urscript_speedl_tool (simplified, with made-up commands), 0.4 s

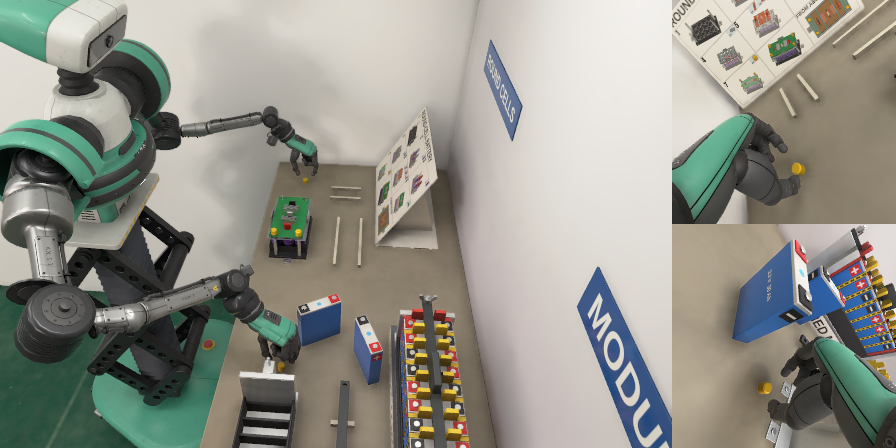R -112 942 636, -2 96 -27, 100 0 -6, 21, tips 15 22 124, 15 72 125, 7 43 74, -10 40 66, -22 39 59. L -90 942 1364, 1 100 0, -100 1 7, 21, tips 15 -22 124, 15 -72 125, 6 -43 74, -10 -40 66, -22 -39 60. Base. Camera 1785, 1 65 76, 100 -1 0

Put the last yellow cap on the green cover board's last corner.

right: speedl(in_tool([0.003, 0.001, 0.002, 0.00, 0.00, 0.00]), a=5)
right: rq_move(199)
right: set_thumb([0.000, 0.000, 0.000])
right: set_index([0.000, 0.000, 0.000])
right: set_middle([0.000, 0.000, 0.000])
right: set_ring([0.000, 0.000, 0.000])
right: set_little([0.000, 0.000, 0.000])
left: speedl(in_tool([0.000, 0.000, 0.000, 0.00, 0.00, 0.00]), a=5)
left: rq_move(200)
left: set_thumb([0.000, 0.000, 0.000])
left: set_index([0.000, 0.000, 0.000])
left: set_middle([0.000, 0.000, 0.000])
left: set_ring([0.000, 0.000, 0.000])
left: set_little([0.000, 0.000, 0.000])
set_base([0.000, 0.000, 0.000])
